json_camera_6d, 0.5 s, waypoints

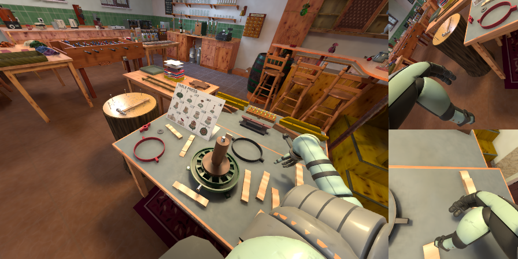R 453 180 680, -46 58 67, 89 30 35, 51, tips 13 8 105, 20 71 105, 6 71 105. L -548 208 316, -7 75 66, 11 66 -74, 66, tips 13 0 104, 20 -78 106, 5 -79 105. Base. Head -36 36. Camera 625, 7 -75 -65
{"right": {"position": [0.453, 0.180, 0.680], "rotation": [-0.003, -0.759, 0.651, 0.889, 0.296, 0.350], "gripper": 0.051, "thumb": [0.013, 0.008, 0.105], "index": [0.020, 0.071, 0.105], "middle": [0.006, 0.071, 0.105]}, "left": {"position": [-0.548, 0.208, 0.316], "rotation": [0.991, -0.016, 0.130, 0.108, 0.661, -0.742], "gripper": 0.066, "thumb": [0.013, 0.000, 0.104], "index": [0.020, -0.078, 0.106], "middle": [0.005, -0.079, 0.105]}, "base": [0.000, 0.000, 0.000], "head": [-0.627, 0.630]}

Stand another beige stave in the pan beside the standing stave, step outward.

{"right": {"position": [0.547, 0.220, 0.677], "rotation": [0.429, -0.579, 0.694, 0.892, 0.395, -0.222], "gripper": 0.052, "thumb": [0.012, 0.007, 0.105], "index": [0.020, 0.071, 0.105], "middle": [0.006, 0.071, 0.105]}, "left": {"position": [-0.548, 0.208, 0.316], "rotation": [0.991, -0.016, 0.130, 0.108, 0.661, -0.742], "gripper": 0.066, "thumb": [0.013, 0.001, 0.105], "index": [0.020, -0.079, 0.106], "middle": [0.005, -0.078, 0.105]}, "base": [0.000, 0.000, 0.000], "head": [-0.627, 0.630]}
